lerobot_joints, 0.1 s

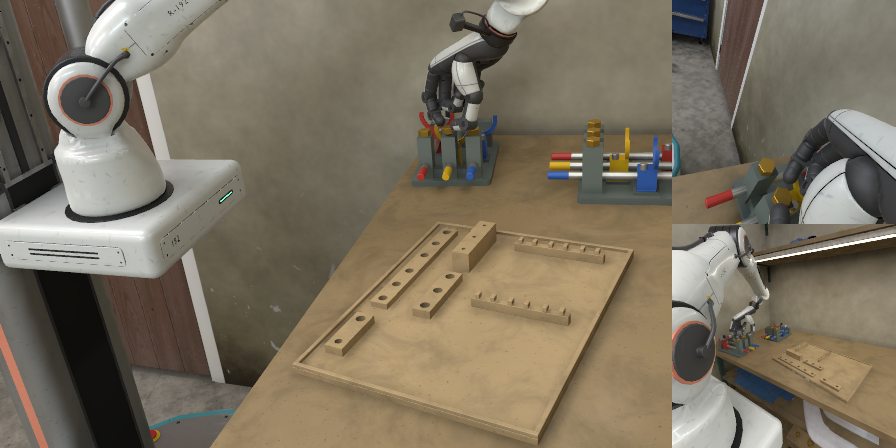R joints -32 53 63 0 104 -143, 502 408 104, -13 -15 -98, -74 68 -1, 14, tips 25 42 154, 25 92 156, 9 62 105, -14 57 94, -30 55 84. Torso joints 547. Base. Camera 798 -847 541, -36 83 -42, 93 34 -13
{"j1.pos": -32.3, "j2.pos": 52.6, "j3.pos": 63.1, "j4.pos": -0.3, "j5.pos": 104.1, "j6.pos": -142.5, "grip.pos": 10, "thumb_x.pos": 24.5, "thumb_y.pos": 42.0, "thumb_z.pos": 154.2, "index_x.pos": 24.7, "index_y.pos": 92.0, "index_z.pos": 156.5, "middle_x.pos": 8.5, "middle_y.pos": 61.8, "middle_z.pos": 104.9, "ring_x.pos": -14.3, "ring_y.pos": 56.9, "ring_z.pos": 94.1, "little_x.pos": -30.2, "little_y.pos": 55.3, "little_z.pos": 84.4, "t1.pos": 546.8, "forward.pos": 0.0, "left.pos": 0.0, "turn_left.pos": 0.0}

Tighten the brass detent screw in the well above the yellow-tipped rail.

{"j1.pos": -34.4, "j2.pos": 58.1, "j3.pos": 53.7, "j4.pos": -11.1, "j5.pos": 116.5, "j6.pos": -154.1, "grip.pos": 10, "thumb_x.pos": 24.6, "thumb_y.pos": 42.0, "thumb_z.pos": 154.2, "index_x.pos": 24.7, "index_y.pos": 91.6, "index_z.pos": 156.3, "middle_x.pos": 8.4, "middle_y.pos": 62.1, "middle_z.pos": 105.0, "ring_x.pos": -14.4, "ring_y.pos": 57.4, "ring_z.pos": 93.7, "little_x.pos": -29.8, "little_y.pos": 55.2, "little_z.pos": 84.4, "t1.pos": 546.8, "forward.pos": 0.2, "left.pos": 0.1, "turn_left.pos": 0.0}
